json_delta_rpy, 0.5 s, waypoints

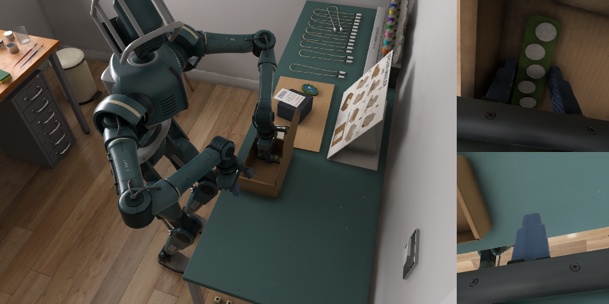R 412 -204 152, 18 0 -98, 1 -100 0, 0. L 447 93 17, 14 -1 -99, 0 -100 1, 41. Base. Camera 697 -909 1220, -26 61 -75, 94 34 -5

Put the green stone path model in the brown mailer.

{"left": {"position": {"x": -0.1, "y": -0.1, "z": 18.5}, "rotation": {"roll": 0.1, "pitch": 0.0, "yaw": 0.1}, "grip": 0.41}, "base": {"forward": 0.0, "left": -0.1, "turn_left": 0.0}}
